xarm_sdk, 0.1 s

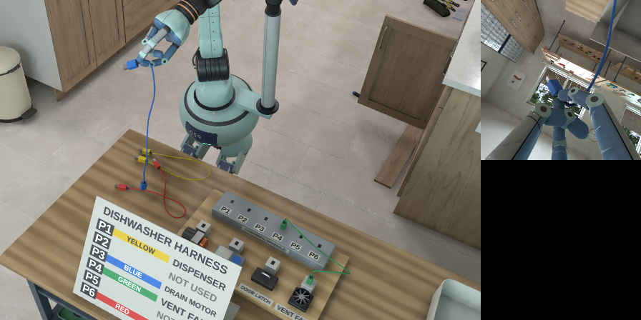R 520 96 555, 86 -24 -45, 26 97 -2, 12, tips 0 28 101, 8 -1 142, -5 -1 141. Base. Camera 1374 736 1333, -64 -26 -72, -46 88 9
arm.set_servo_cartesian([519.6, 95.8, 555.4, -177.9, 63.3, 166.8])
arm.set_gripper_position(69)
arm.move_thumb(0.0, 28.1, 101.4)
arm.move_index(8.1, -0.7, 141.9)
arm.move_middle(-5.0, -0.9, 140.7)
base.move(0.0, 0.0, 0.0)

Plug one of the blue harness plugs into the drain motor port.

arm.set_servo_cartesian([519.5, 95.8, 555.5, -177.9, 63.3, 166.8])
arm.set_gripper_position(123)
arm.move_thumb(0.0, 28.1, 102.0)
arm.move_index(-11.9, -2.7, 128.9)
arm.move_middle(14.5, -2.7, 128.0)
base.move(0.0, -0.1, 0.0)
